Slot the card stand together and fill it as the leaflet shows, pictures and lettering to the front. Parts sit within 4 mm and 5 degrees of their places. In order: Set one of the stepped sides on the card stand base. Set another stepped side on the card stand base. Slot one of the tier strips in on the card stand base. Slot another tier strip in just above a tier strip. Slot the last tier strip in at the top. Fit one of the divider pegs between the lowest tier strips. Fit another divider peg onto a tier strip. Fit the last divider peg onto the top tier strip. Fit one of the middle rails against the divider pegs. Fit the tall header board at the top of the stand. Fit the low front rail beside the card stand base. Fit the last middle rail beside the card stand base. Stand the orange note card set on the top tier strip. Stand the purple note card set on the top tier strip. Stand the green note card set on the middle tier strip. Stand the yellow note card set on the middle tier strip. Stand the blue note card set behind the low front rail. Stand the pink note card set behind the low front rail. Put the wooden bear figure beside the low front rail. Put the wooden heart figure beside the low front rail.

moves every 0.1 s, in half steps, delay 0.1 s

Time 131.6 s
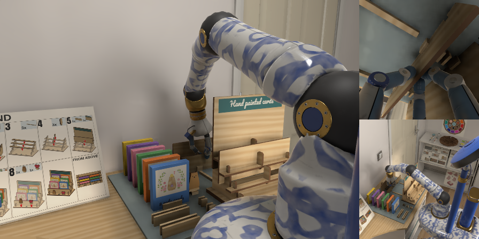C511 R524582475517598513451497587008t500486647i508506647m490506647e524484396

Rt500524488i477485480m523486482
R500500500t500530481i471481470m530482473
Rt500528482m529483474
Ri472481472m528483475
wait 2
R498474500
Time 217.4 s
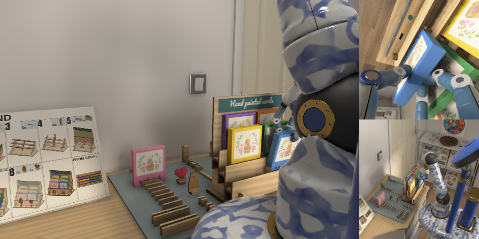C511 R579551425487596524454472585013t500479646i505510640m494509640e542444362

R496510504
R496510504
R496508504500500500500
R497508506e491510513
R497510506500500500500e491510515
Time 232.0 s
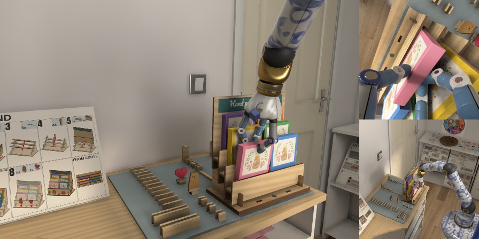C511 R552554413488597521454476585012t500478646i505509641m494509641e559453329

Rt500501500i510502504m490502504
Rt500497501i515505505m485505505
Rt500497501i516505505m484505505
Rt500497500i514503503m486503503
Ri505500501m495500501
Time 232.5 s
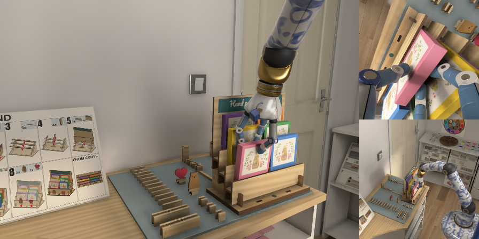C511 R552555413488597521454476585033t500475647i520514646m480514647e559453329

Rt500499500i500499500m500499500
Rt500501500
Rt500501500
Ri499499500m501499500
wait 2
R500482500506500503500
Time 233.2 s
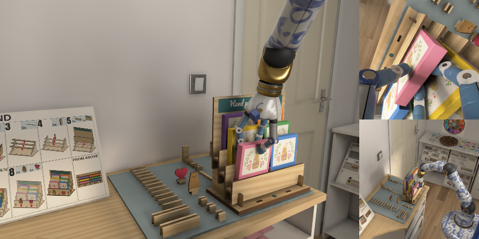C511 R552555413488597521454476585034t500475646i522513647m478513647e559453329

R500466500513500507500
R502460496511500507500
R501464488504500504500
R494470477
R486478465500500498500
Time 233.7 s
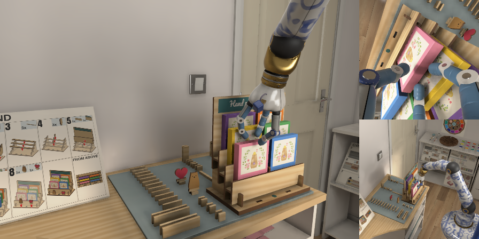C511 R552547412484595528455468583034t500475646i522513647m478512647e562448323

R467488457502500496500
R445498453503500494500t500497500i502501500m498501500
R425510455507500493500t500492500i507504500m493504500
R415522460509500491500t500491500i508505500m492505500e451498471
R419534476507500491500e442510488
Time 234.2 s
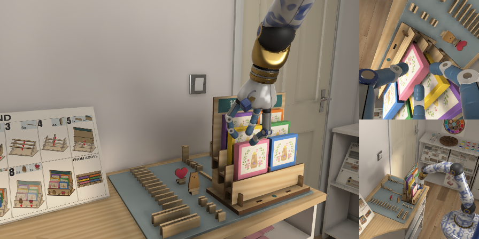C511 R540545401488594531454467582039t500472647i524514647m476514647e558443313

R423544494507500493500
R429554513507500493500
R433562529507498493500
R440566542507498493500
R453568551508498495500
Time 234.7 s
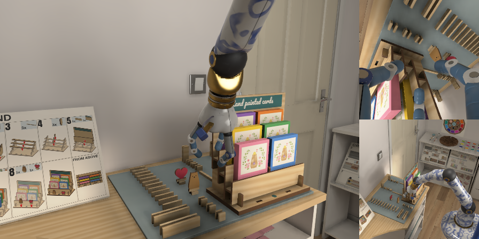C511 R519558401495592538451465580053t500466647i530517647m470517647e540451315

R470566557506498497500
R486562562506500497500
R500550556
R507538544504500500500
R509520525
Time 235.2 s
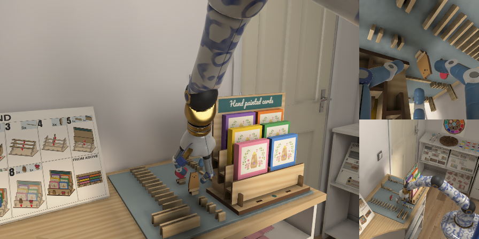C511 R512574414499591542449464578053t500466647i530518647m470517647e529468328

hold
hold
hold
R501524508
R499548514
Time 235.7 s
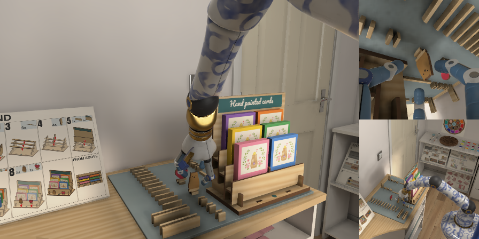C511 R513578419499590543449462577053t500466647i530518647m470517647e529470331

R500554516
R501548514
R501528508
hold
R500500498
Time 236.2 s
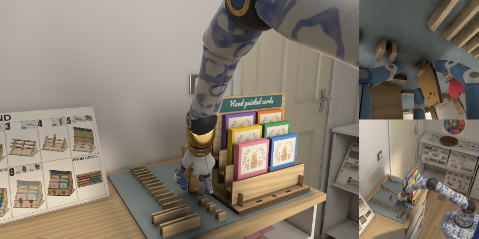C511 R513590422499590543449463578053t500466646i530518647m470517647e528479336

Rt500502500i498498500m503498500
Rt500508500i493495500m505497500
Rt500509500i491495500
Rt500504500i495497500m505497500
Ri498499499m503499499
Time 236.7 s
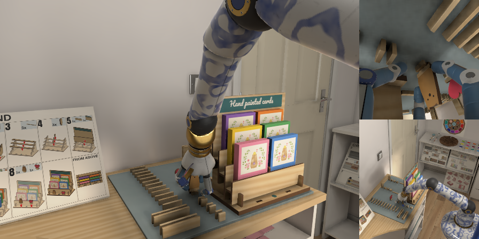C511 R513590422499590543449462577044t500471646i526515647m473516647e528479336

Rt500502499i494497497m507497497
Rt500506498i489495496m511494496
Rt500508497i486494495m513493495
Ri487494495
hold
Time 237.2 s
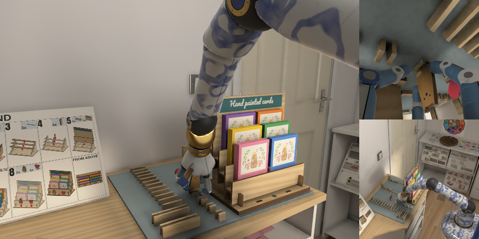C511 R513590422499590543449462577034t500479644i524512646m475511646e528479336

hold
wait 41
R498484502
R496468502
R495458486
R494458462
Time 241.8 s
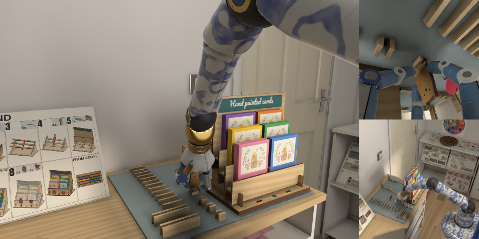C511 R512588423499590543449462577030t500482643i523509646m476509646e528478336

R500460438500500498500
R510462419m512498496
R527468411498500498500
R545474413496500500500
R560482423
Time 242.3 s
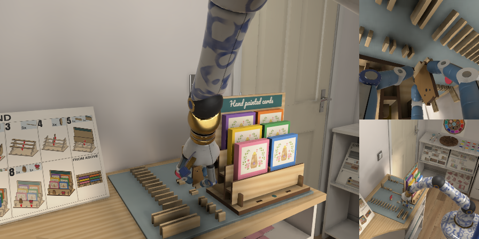C511 R514576405499590543449462577030t500482643i523508645m476509646e529463322

R572488438494500501500
R580494460494500503500
R590502481494500503500
R597512504494500503500
R595520522494502503500
